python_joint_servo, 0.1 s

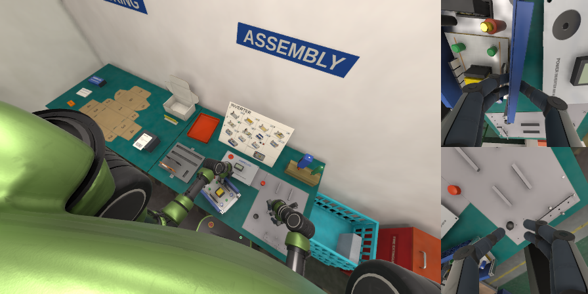R joints 3 -36 120 33 -59 122, 283 -180 149, 1 0 -100, -73 -69 -1, 30, tips 0 -24 145, 12 23 146, -12 23 147. L joints -11 -13 91 25 -47 158, 386 97 68, -15 -17 -97, 90 -44 -6, 8, tips 0 12 144, 12 -13 146, -12 -13 146. Torso joints 810. Base. Camera 92 24 1015, 45 18 -87, 36 -93 0
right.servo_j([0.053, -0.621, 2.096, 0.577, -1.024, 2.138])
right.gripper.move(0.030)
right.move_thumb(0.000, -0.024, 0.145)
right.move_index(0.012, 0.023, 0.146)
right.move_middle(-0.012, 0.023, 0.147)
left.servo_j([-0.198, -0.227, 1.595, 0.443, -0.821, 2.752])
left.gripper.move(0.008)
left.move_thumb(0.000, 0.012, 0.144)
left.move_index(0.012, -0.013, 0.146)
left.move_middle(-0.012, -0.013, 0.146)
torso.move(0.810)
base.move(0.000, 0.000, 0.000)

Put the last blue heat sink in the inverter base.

right.servo_j([0.054, -0.621, 2.096, 0.577, -1.024, 2.137])
right.gripper.move(0.031)
right.move_thumb(0.000, -0.025, 0.145)
left.servo_j([-0.198, -0.221, 1.571, 0.450, -0.802, 2.742])
left.gripper.move(0.000)
left.move_thumb(0.000, -0.011, 0.133)
left.move_index(0.012, 0.009, 0.135)
left.move_middle(-0.012, 0.010, 0.135)
